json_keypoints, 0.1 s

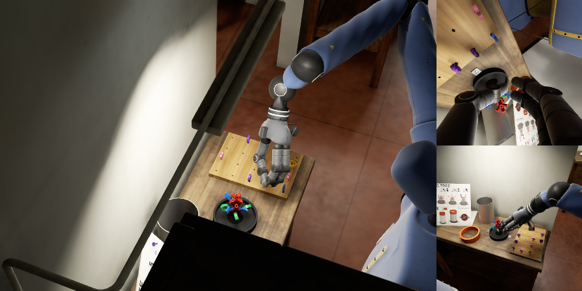R 516 -56 116, -18 60 -78, -81 36 47, 5, tips 0 -15 176, 15 13 178, -15 13 178. Camera 110 1013 1655, 30 -56 -78, -87 -49 2
{"arm": {"points": [537.6, -128.2, 208.7, 526.0, -60.3, 109.6, 505.4, -51.2, 121.6], "thumb": [0.0, -14.6, 176.4], "index": [15.2, 13.3, 177.8], "middle": [-15.2, 13.5, 177.7]}}

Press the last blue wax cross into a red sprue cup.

{"arm": {"points": [519.7, -169.5, 182.2, 511.9, -89.6, 92.1, 490.4, -82.5, 103.8], "thumb": [0.0, -14.5, 176.2], "index": [15.2, 13.5, 177.7], "middle": [-15.2, 13.3, 177.7]}}
